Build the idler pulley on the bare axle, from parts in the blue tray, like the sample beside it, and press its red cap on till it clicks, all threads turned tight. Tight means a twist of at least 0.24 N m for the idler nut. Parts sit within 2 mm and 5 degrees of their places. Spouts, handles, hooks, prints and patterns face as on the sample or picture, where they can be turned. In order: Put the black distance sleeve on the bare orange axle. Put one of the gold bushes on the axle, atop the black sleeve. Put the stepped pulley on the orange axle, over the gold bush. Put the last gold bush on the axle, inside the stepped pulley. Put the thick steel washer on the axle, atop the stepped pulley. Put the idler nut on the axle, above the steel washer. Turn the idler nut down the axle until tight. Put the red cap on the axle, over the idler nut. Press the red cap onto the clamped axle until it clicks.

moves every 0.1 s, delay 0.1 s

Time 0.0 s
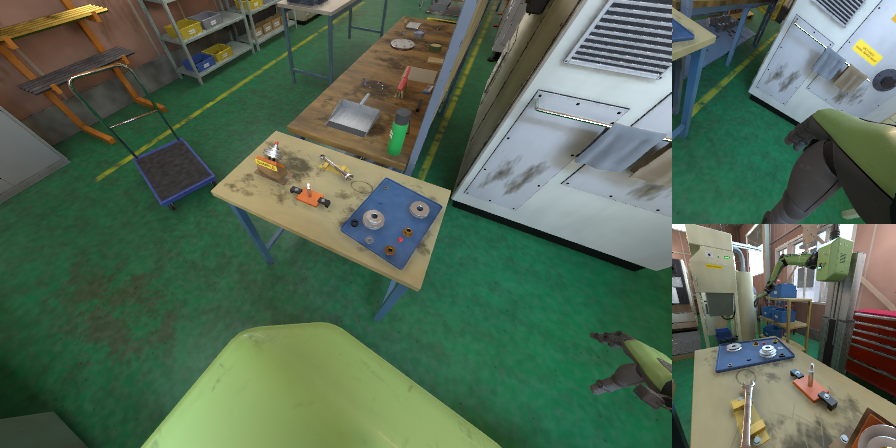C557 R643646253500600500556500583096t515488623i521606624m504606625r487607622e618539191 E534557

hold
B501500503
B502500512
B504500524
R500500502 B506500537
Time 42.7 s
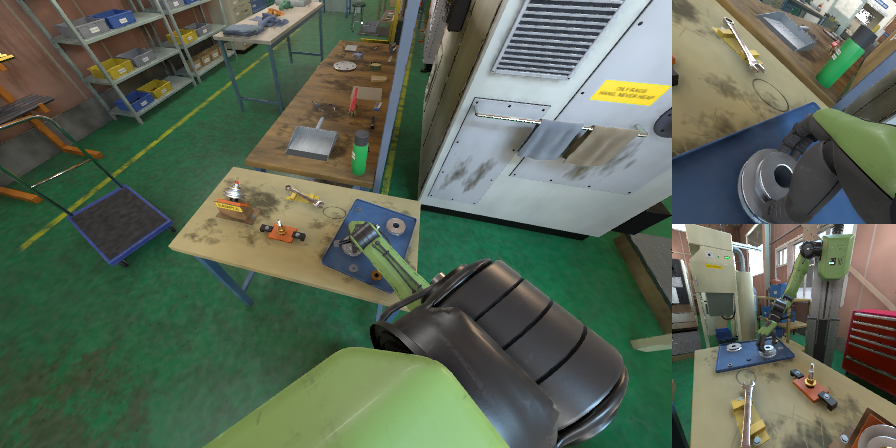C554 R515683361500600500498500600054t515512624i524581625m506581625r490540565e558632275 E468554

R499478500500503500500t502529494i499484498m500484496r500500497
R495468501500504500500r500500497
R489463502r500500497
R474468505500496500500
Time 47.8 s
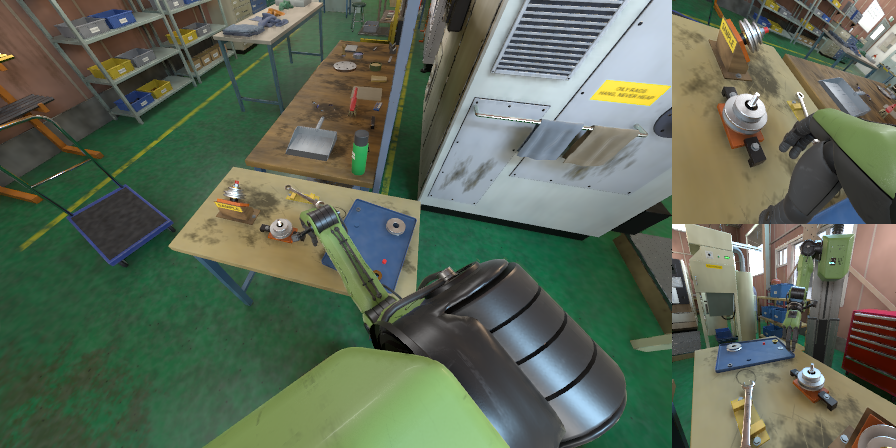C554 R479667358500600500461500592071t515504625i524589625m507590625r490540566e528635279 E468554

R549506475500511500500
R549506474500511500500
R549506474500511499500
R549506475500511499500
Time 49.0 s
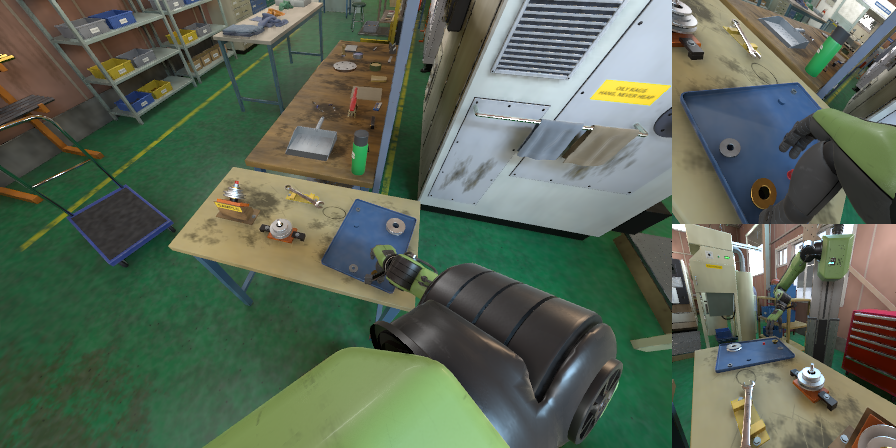C554 R533673330499600500493500600071t515504625i524589625m507590625r490540566e592613258 E468554

hold
hold
R501502500t500503500i499496500m500496500
R501504500500499500500t500504500i499495500m500495500
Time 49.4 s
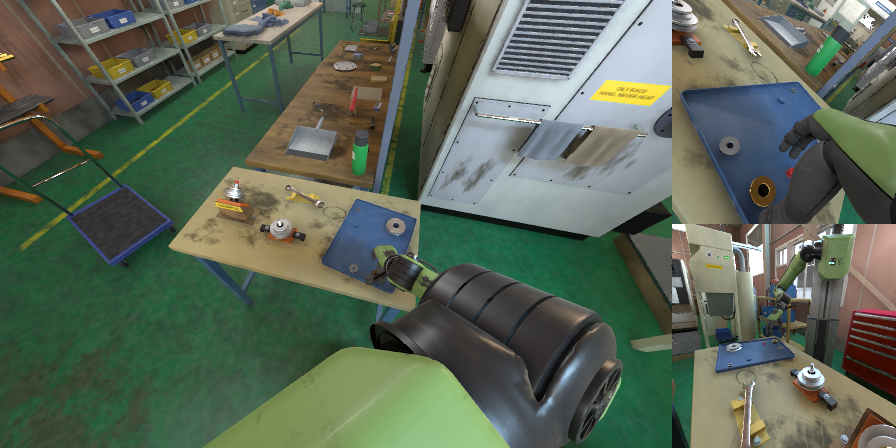C554 R534673329500600500493500600070t515504625i524589625m507589625r490540566e593612258 E468554

R501507499500498500500t500504500i500495500m500495500
R500511499500497500500t500504500i500495500m500495500
R500515500500496500500t500504500i500496500m500496500
R500517500500496500500t500504500
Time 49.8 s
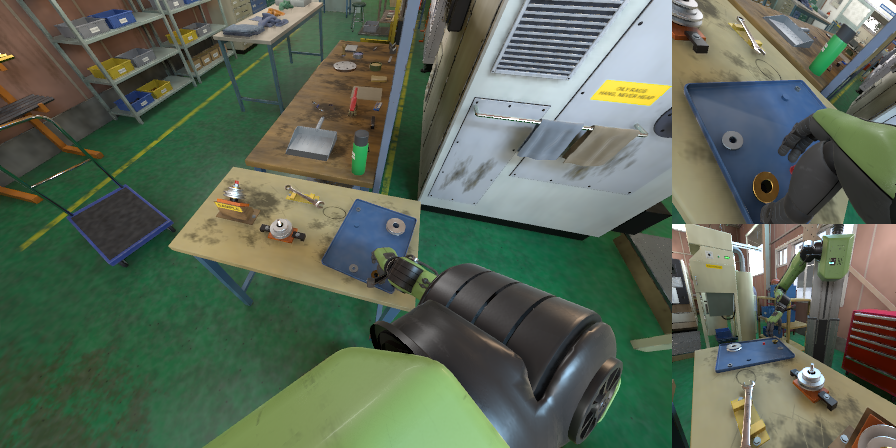C554 R534677329500600500490500600058t515509625i524582625m507583626r490540566e592613257 E468554

R500516500500497500500t500504500i500498500m500498500
R500514500500498500500t500514498i500492499m500492498r500500498
R500509500500498500500t500503500i500498500m500498500r500500501
R500505500t500497500i500502500m500502500r500500501
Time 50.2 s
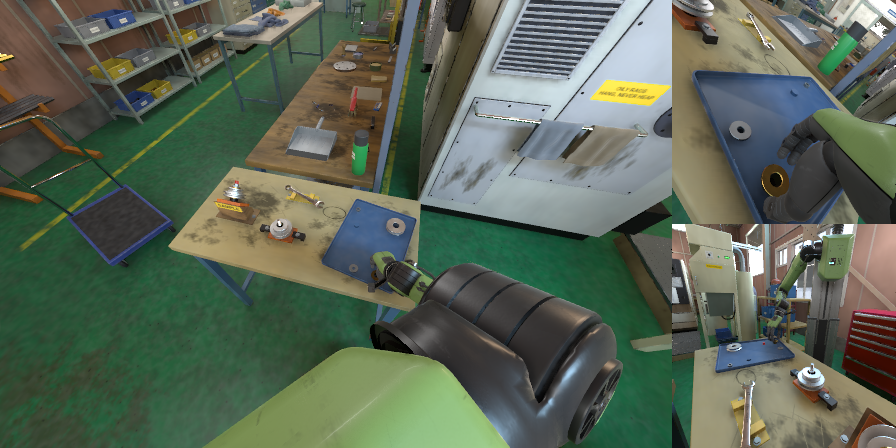C554 R534683329500600500486500599043t515519624i524576625m507577624r490540565e589615255 E468554

R500502500
R500501500
Ri500501500
hold
Rt500505500i500496500m500496500
Ri500490500m500490500
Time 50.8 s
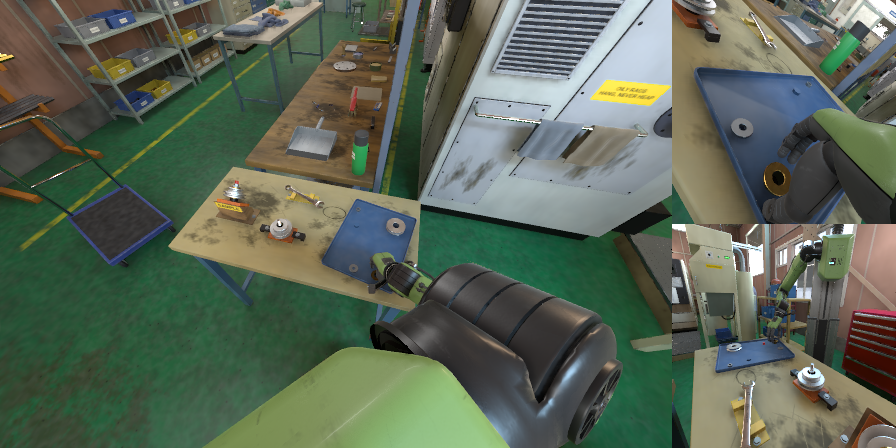C554 R534684329500600500485500599052t515513624i524580625m507580625r490540566e589616254 E468554

Rt500505500i500495500m500495500
Rt500504500i500495500m500495500
Rt500504500i500497500m500497500
Rt500504500
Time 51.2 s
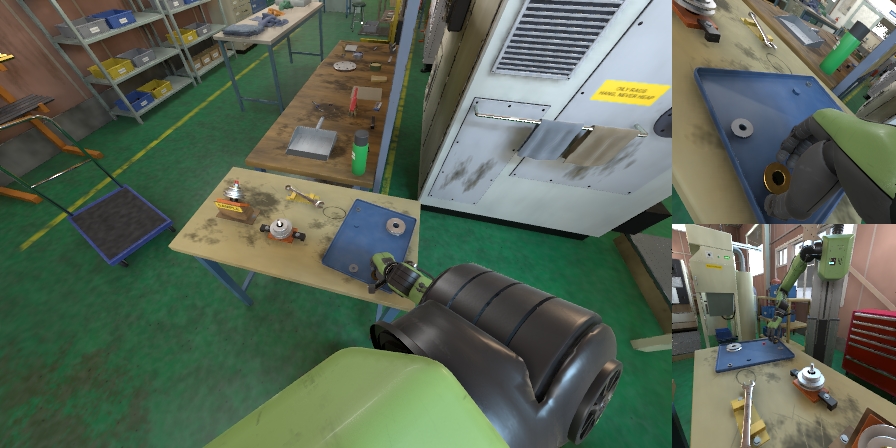C554 R534684329500600500485500599039t515519624i524573625m507573625r490540566e589616254 E468554

Rt499500500i500499500m500499500
Rt500505499i500498499m500497499r500500499
Rt500502500i500499500m499500500r500499500
Rt500503500i500499500m500499500
R500500501t500506499i500498500m500498500r500500498
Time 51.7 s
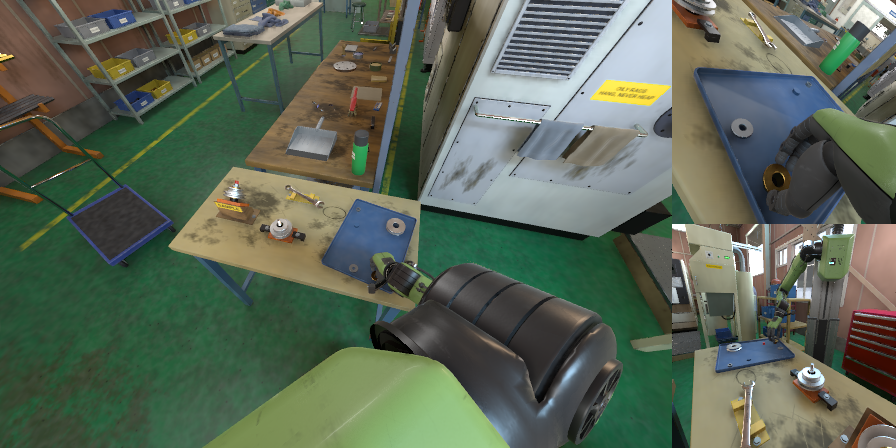C554 R534684329500600500485500599032t515523624i524570625m506570625r490540566e589616254 E468554

R499500505500502500500r500500497
R497500509500503500500t500506499i500496500m500496499r500500497
R496500511500504500500r500500497
R497500510500504500500t500503500i500498500r500500497
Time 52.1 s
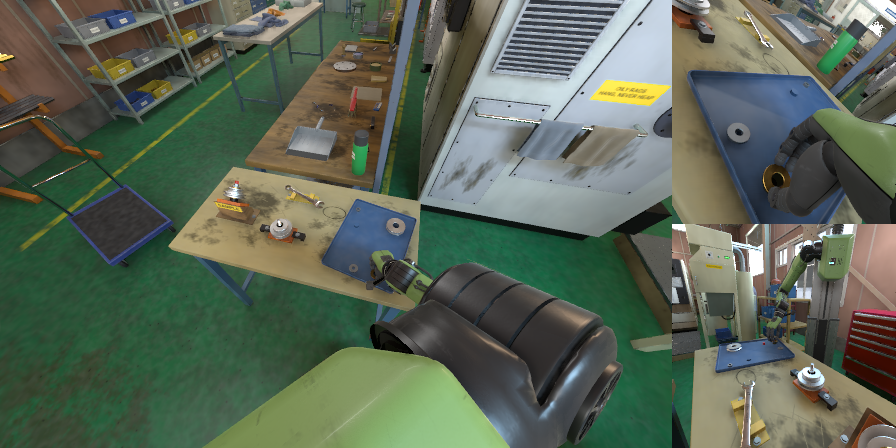C554 R533684332500600500488500599025t515527623i524567625m506567625r490540563e587617255 E468554

R498500507t500501500m500499500r500501498
Rt501500500
Rt500499500i500501500r500501500
Rr500500501
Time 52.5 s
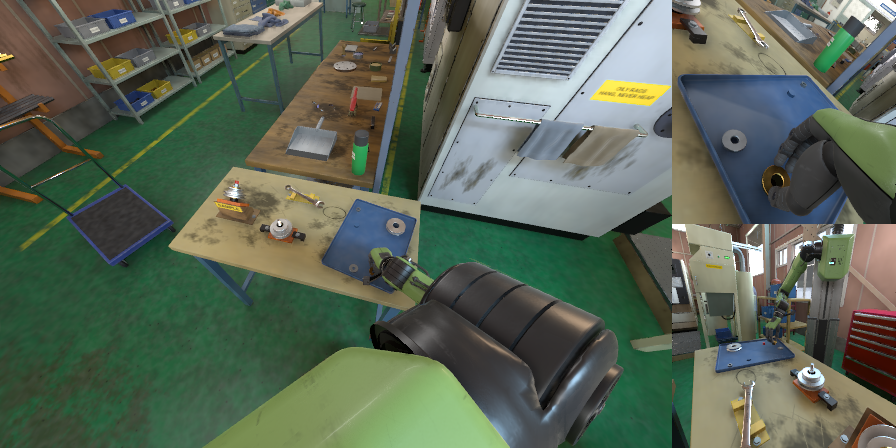C554 R533684334500600500491500600024t515527624i524566625m506567625r490541560e585619257 E468554

Rt500499500m500501500r500500502
Rt500497500i500503500m500503500r500500502
Rt500493501i500506501m500507501r500500503
Rt500491501i500509500m500509501r500499504
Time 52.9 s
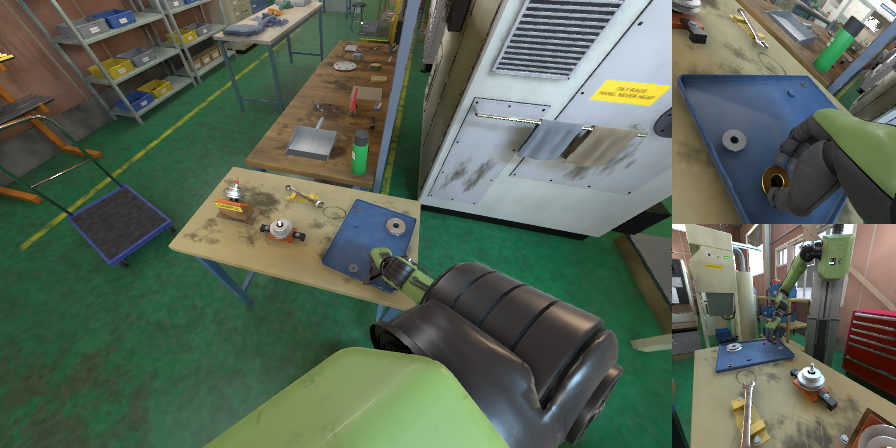C554 R533684334500600500491500600028t515525624i524569625m506569625r490541562e585619257 E468554

hold
Rr500500502
hold
hold
hold
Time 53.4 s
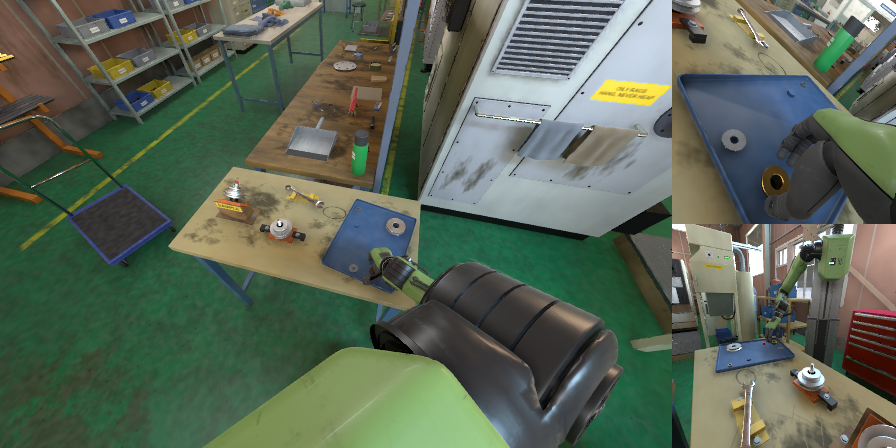C554 R533684334500600500491500600044t515517625i524577625m506577626r490540566e585619257 E468554

R500503500500499500500
R500505500
R500504500
hold
hold
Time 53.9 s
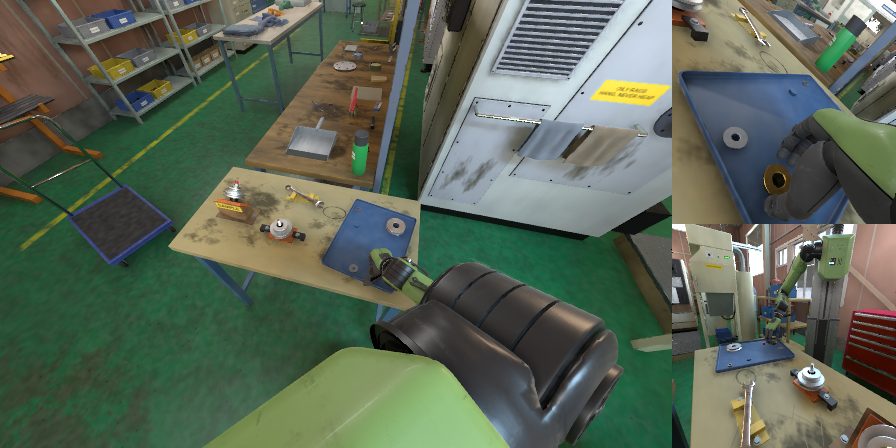C554 R533686334500600500490500600044t515517625i524577625m506577626r490540566e585619256 E468554

hold
Rt500507500i500495500m500494500
hold
Rt500506500i500496500m500494500
Rt500501500i500496500m500499500
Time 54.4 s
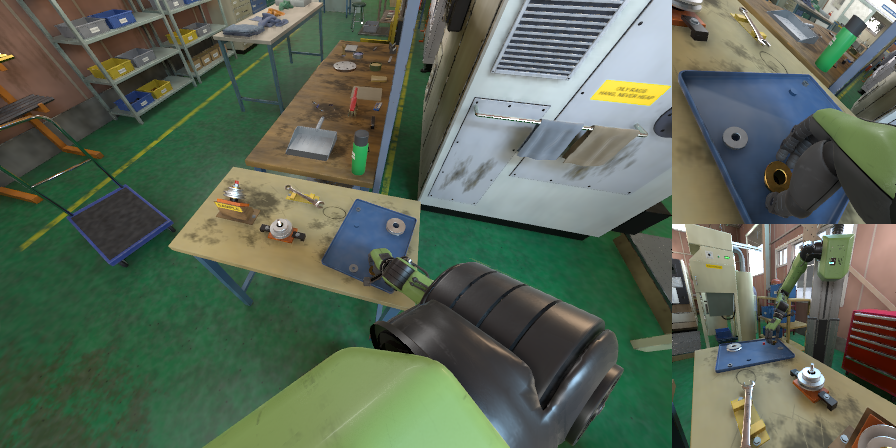C554 R533686334500600500490500600036t515522625i524573625m506572626r490540566e585619256 E468554

Rt500504499i500499500m500498499
Rt501510497i499497499m500495498r500500497
Rt501516497i499495499m500493498
Rt501515497i499494499m500493498r500500497
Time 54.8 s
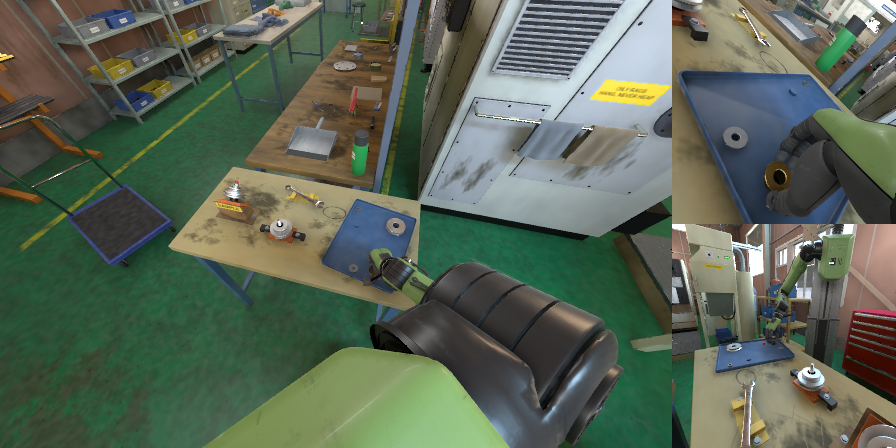C554 R533686334500600500490500600034t515523624i524572625m506571625r490540566e585619256 E468554

R499494500500501500500i499493499m500492498r500500497
R499483500500503500500r500500497
R498473501500506500500r500500497
R494467502500508500500
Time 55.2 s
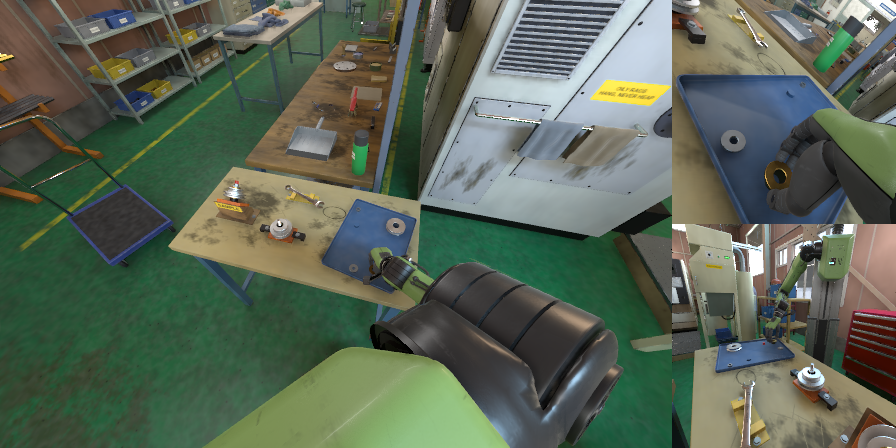C554 R533682334500600500492500600033t515524624i523572625m507571626r490540561e586618257 E468554

R483468507500506500500r500501497
R468475515500501500500
R456484521500496500500
R451490523500491500500r500501498
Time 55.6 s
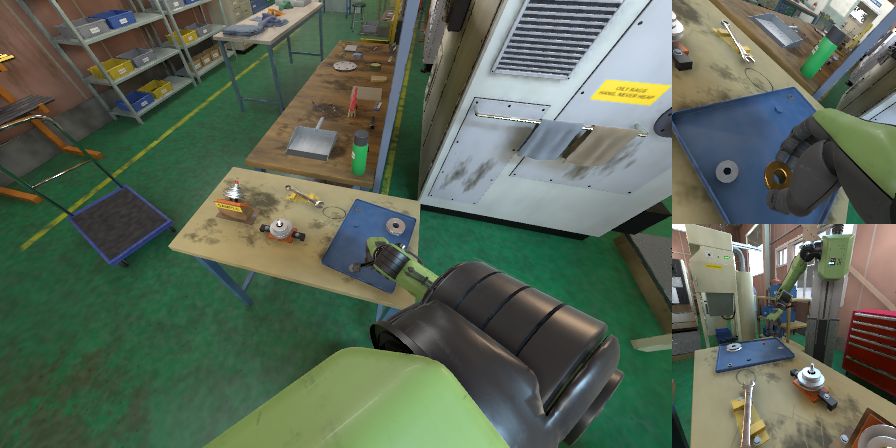C554 R525670337500600500499500600033t515524624i523572625m507571626r490541558e581622262 E468554

R450492524500489500500
R451492524500488500500
R450492523500487500500
R450493523500487500500
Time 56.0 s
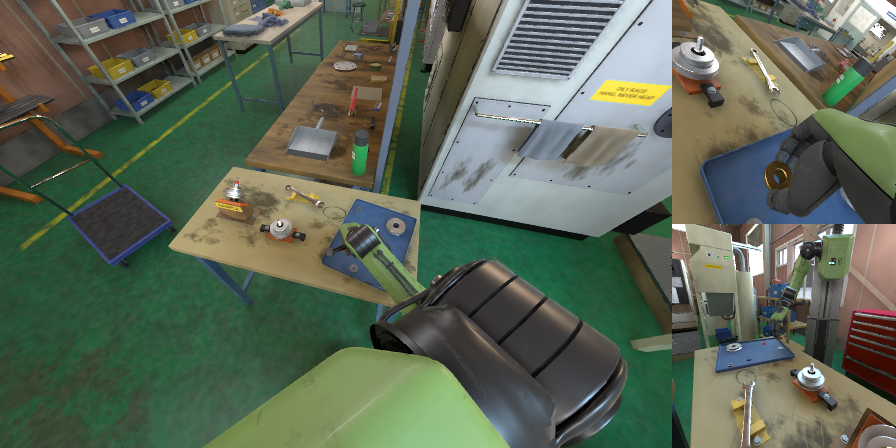C554 R505666347500600500485500599033t515524624i523572625m507571626r490542556e557633268 E468554

R450493524500487500500
R450493524500488500500
R450492523500488501500
R450492523501488501500
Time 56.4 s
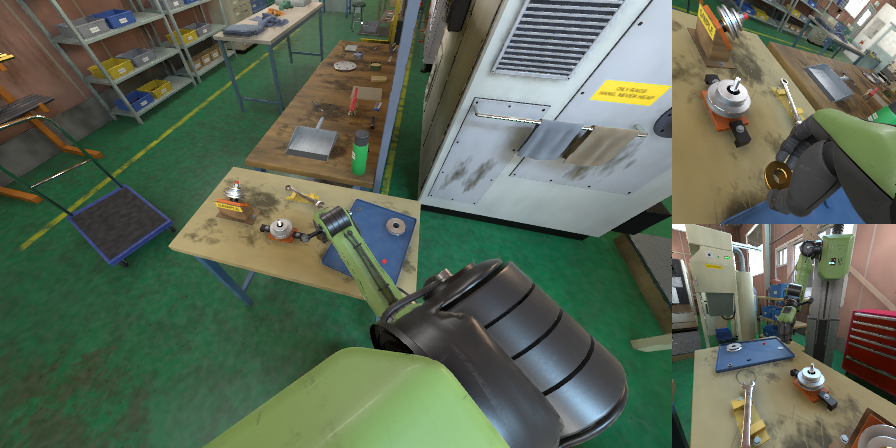C554 R484663358501600499466501594033t515524624i523572625m507571626r490542556e534635278 E468554

R450492523501488501500
R450493523500489500500
R452494523500490500500
R454495522500491501500
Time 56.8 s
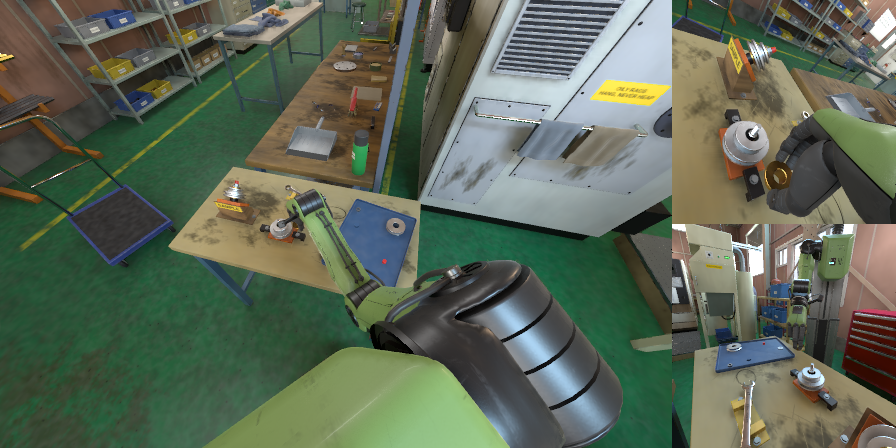C554 R462660368500600500451501587033t515524624i523572625m507571626r490542556e515630289 E468554

R461498518501493501500
R472502512501495501500
R484504507
R493502503500499500500
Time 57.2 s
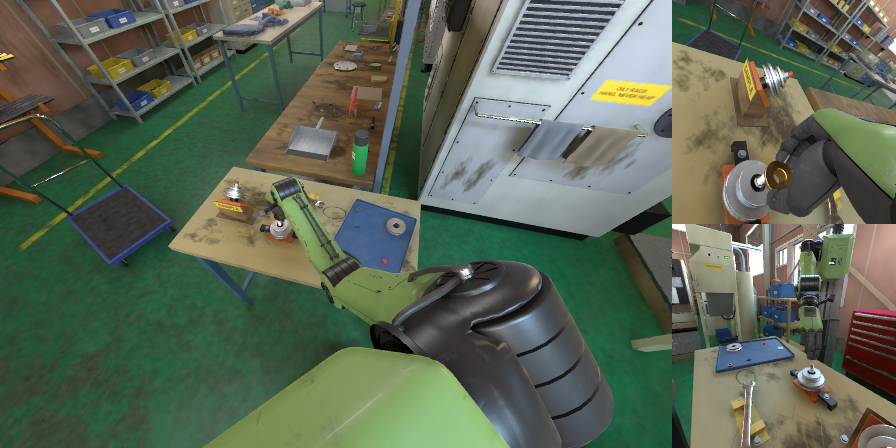C554 R446659375500600500441500581033t515524624i523572625m507571626r490542556e503622297 E468554

hold
hold
hold
R501504500
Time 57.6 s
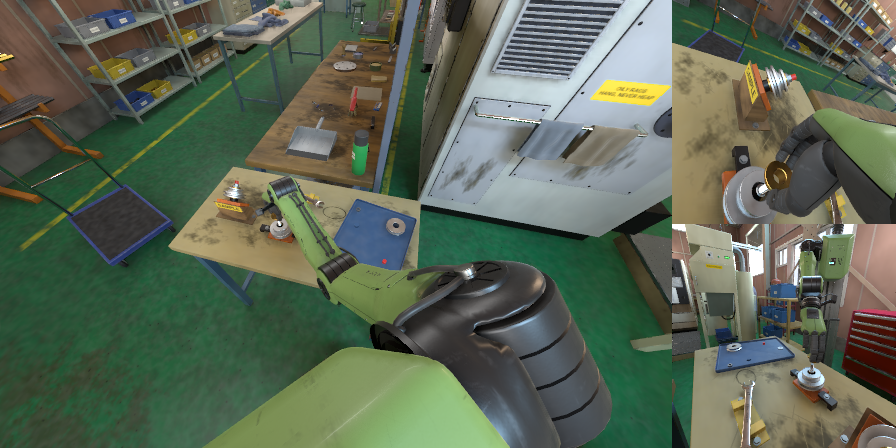C554 R444660376500600500441500580033t515524624i523572625m507571626r490542556e501620299 E468554

R502508500
R502510500500501500500t500513497i500493499r500501500
R501511500
R500516500
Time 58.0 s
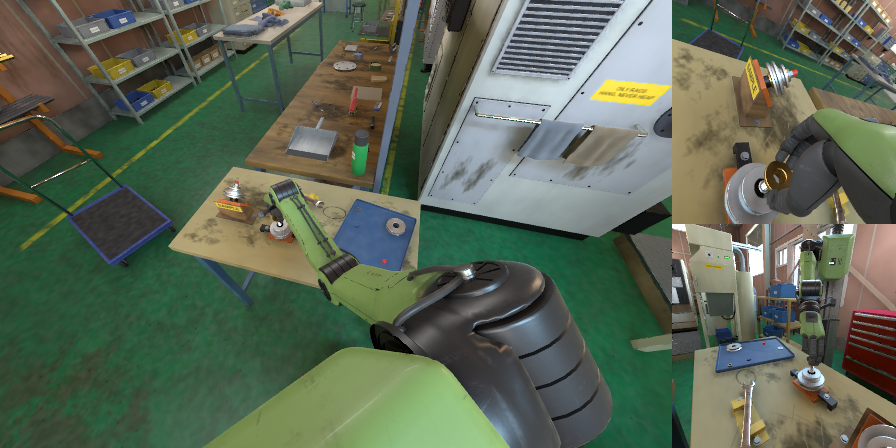C554 R445663376500600500441500581033t515524624i524572625m507571626r490543556e502621298 E468554

R500520499
R500519500
R500516500
R501510499
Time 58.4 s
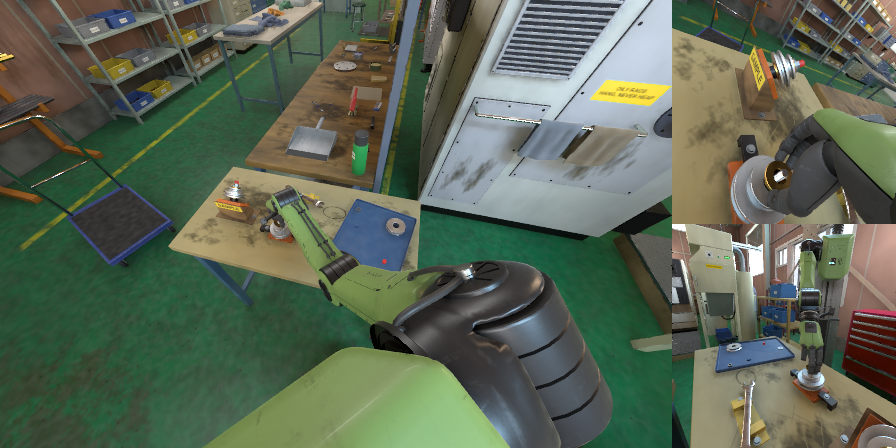C554 R445671376500600500441500581033t515524624i524572626m507571626r490543556e502621298 E468554

hold
hold
R500500500t500507499i499497499m500496499
R500498500t500499500i500499500m500499500
R500490500t500498500i500501500m500501500
